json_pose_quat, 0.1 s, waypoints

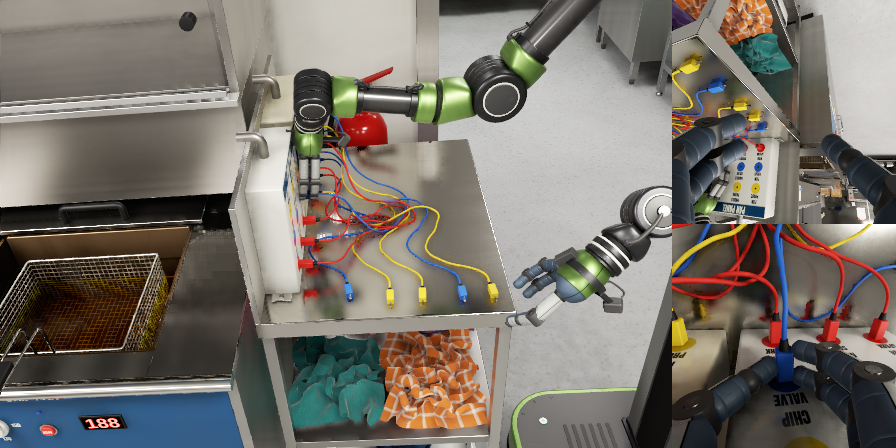R 705 -184 116, 12 19 -97, -16 97 17, 9, tips 0 -13 144, 12 14 146, -12 13 146. L 344 206 140, 62 -29 -73, 42 91 0, 60, tips 0 39 145, 12 -38 147, -12 -38 147. Base. Camera 557 952 878, 7 -80 -60, -100 -2 -9
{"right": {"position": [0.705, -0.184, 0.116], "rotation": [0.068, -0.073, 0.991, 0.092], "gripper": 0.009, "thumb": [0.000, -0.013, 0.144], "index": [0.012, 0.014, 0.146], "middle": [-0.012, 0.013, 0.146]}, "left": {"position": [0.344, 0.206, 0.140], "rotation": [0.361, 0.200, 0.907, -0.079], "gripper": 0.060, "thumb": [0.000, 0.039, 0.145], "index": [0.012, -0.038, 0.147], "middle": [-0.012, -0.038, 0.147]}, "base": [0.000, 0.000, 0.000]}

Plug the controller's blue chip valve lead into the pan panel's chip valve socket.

{"right": {"position": [0.705, -0.183, 0.115], "rotation": [0.075, -0.074, 0.990, 0.091], "gripper": 0.013, "thumb": [0.000, -0.015, 0.144], "index": [0.012, 0.016, 0.146], "middle": [-0.012, 0.015, 0.146]}, "left": {"position": [0.343, 0.206, 0.141], "rotation": [0.362, 0.200, 0.907, -0.078], "thumb": [0.000, 0.040, 0.146], "middle": [-0.012, -0.039, 0.147]}, "base": [0.000, 0.001, 0.000]}
